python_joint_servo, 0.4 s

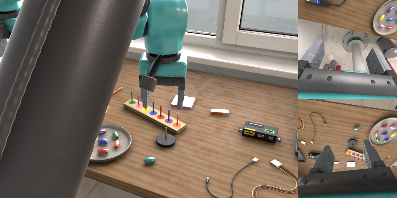R joints -16 32 112 -29 43 23, 581 -160 244, 3 0 -100, -26 97 -1, 65. L joints -6 30 102 -25 53 22, 618 279 277, 0 0 -100, 0 -100 0, 94. Camera 28 -360 584, 80 34 -50, 39 -92 -1
right.servo_j([-0.279, 0.558, 1.961, -0.512, 0.755, 0.410])
right.gripper.move(0.065)
left.servo_j([-0.099, 0.528, 1.774, -0.441, 0.925, 0.381])
left.gripper.move(0.094)

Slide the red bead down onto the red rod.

right.servo_j([-0.343, 0.685, 1.943, -0.548, 0.629, 0.223])
right.gripper.move(0.046)
left.servo_j([-0.099, 0.528, 1.773, -0.440, 0.925, 0.380])
